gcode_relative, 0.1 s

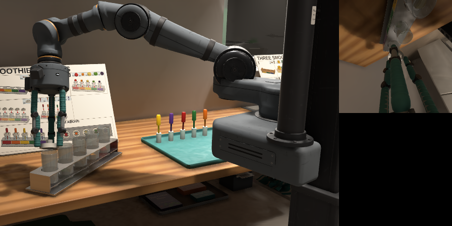R 481 421 121, -35 22 -91, -8 -98 -20, 48. Base. Camera -497 865 445, 73 -64 -23, -65 -76 2

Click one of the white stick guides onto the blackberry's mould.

G91 G1 X-1.7 Y1.4 Z-0.5 A0.0 B0.0 C0.0 S35.8
